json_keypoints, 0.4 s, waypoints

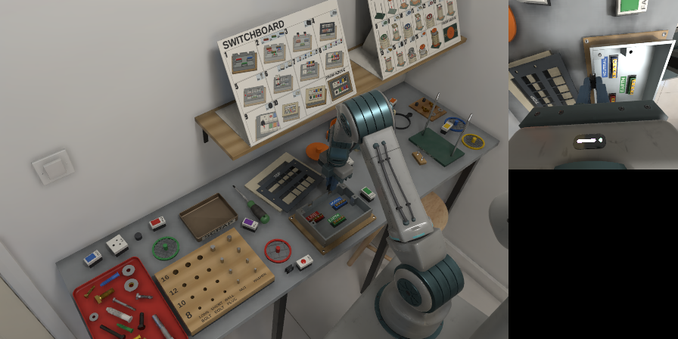R 481 -256 81, 1 -1 -100, -99 16 -1, 10. Base. Camera 13 599 1182, 47 -48 -74, -72 -70 0
{"arm": {"points": [480.6, -255.5, 201.4, 496.3, -258.6, 81.5, 466.6, -253.6, 81.3]}, "base": [0.0, 0.0, 0.000]}

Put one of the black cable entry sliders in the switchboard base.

{"arm": {"points": [480.6, -254.8, 193.4, 491.3, -257.0, 73.5, 471.6, -253.8, 73.4]}}
